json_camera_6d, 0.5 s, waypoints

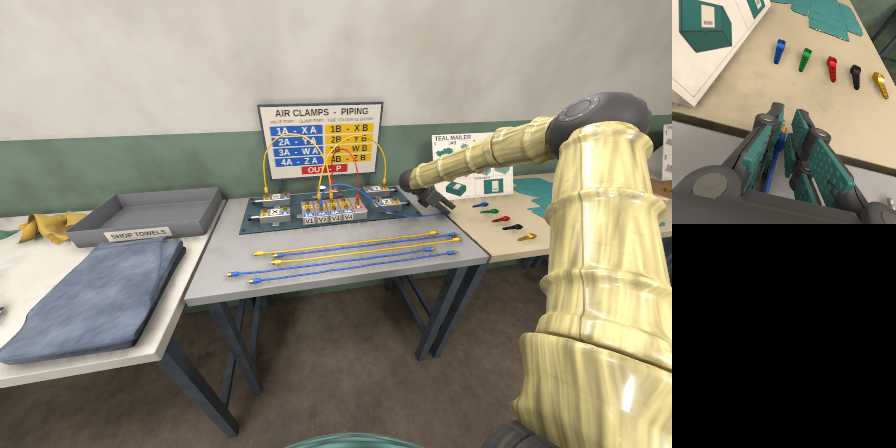R 464 -70 937, 81 39 44, 18 55 -81, 13. Base. Head -18 34. Camera 510, 0 -82 -57
{"arm": {"position": [0.464, -0.070, 0.937], "rotation": [0.565, -0.734, -0.376, 0.176, 0.553, -0.815], "gripper": 0.013}, "base": [0.000, 0.000, 0.000], "head": [-0.321, 0.601]}

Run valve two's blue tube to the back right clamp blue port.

{"arm": {"position": [0.463, -0.095, 0.919], "rotation": [0.629, -0.692, -0.354, 0.150, 0.555, -0.818], "gripper": 0.000}, "base": [0.000, 0.000, 0.000], "head": [-0.320, 0.601]}
